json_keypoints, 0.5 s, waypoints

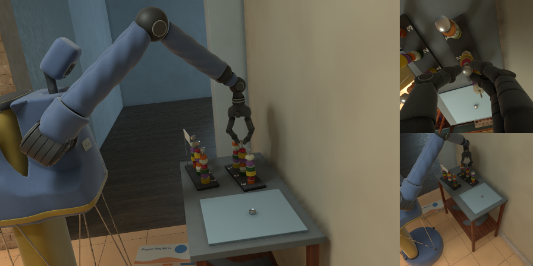R 833 114 202, 1 -1 -100, 94 -35 1, 17, tips 0 -22 177, 15 18 178, -15 18 178. Base. Camera 556 -1371 736, 5 95 -31, 99 -8 -9
{"arm": {"points": [831.7, 114.3, 321.6, 815.3, 120.1, 201.4, 850.3, 107.0, 201.8], "thumb": [0.0, -22.0, 177.2], "index": [15.2, 17.6, 177.9], "middle": [-15.2, 18.0, 178.0]}, "base": [0.0, 0.0, 0.000]}

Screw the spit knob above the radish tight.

{"arm": {"points": [832.9, 115.4, 321.0, 830.9, 123.9, 200.9, 837.0, 104.9, 201.1], "thumb": [0.0, -7.8, 171.8], "index": [15.2, 9.1, 174.8], "middle": [-15.2, 10.1, 175.0]}}
